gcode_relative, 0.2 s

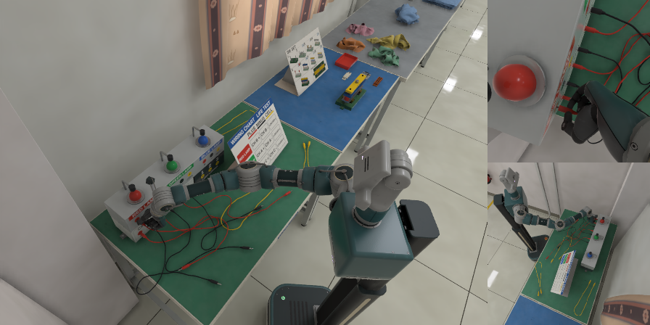R 788 -134 129, 75 35 -56, -36 -49 -79, 0, tips 17 35 106, 18 56 108, 6 45 63, -10 43 56, -22 42 51. Base. Camera 403 466 1249, 0 -65 -76, -100 -5 5

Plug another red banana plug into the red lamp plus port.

G91 G1 X3.8 Y-4.2 Z0.5
M100 (thumb) 1.0 0.3 -1.1
M100 (index) 1.0 -1.0 -1.0
